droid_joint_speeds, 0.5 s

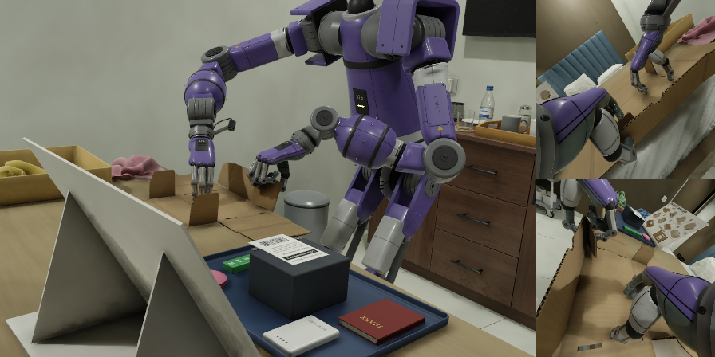R joints 87 42 -95 94 74 -34 -8, 488 -73 17, 0 0 -100, 48 88 0, 65, tips 15 6 124, 21 87 125, 4 85 125, -12 88 122. L joints 25 30 -42 129 -7 -70 41, 404 64 44, 22 -5 -98, -95 22 -22, 16, tips 16 -22 113, 18 -60 108, 6 -44 75, -10 -40 66. Torso joints 460. Base. Camera 1156 1148 417, -56 -79 -25, -82 57 4

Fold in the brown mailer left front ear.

[0.00, 0.00, 0.00, 0.00, 0.00, 0.00, 0.00, 0.33, 0.000, -0.003, -0.001, 0.000, 0.000, 0.000, 0.000, 0.000, 0.000, 0.000, 0.000, 0.000, 0.00, -0.02, -0.01, 0.00, -0.02, -0.02, 0.00, 1.00, 0.000, -0.021, -0.022, 0.004, 0.026, -0.007, 0.000, -0.001, -0.013, 0.000, 0.000, -0.012, 0.000, 0.000, 0.000, 0.000]
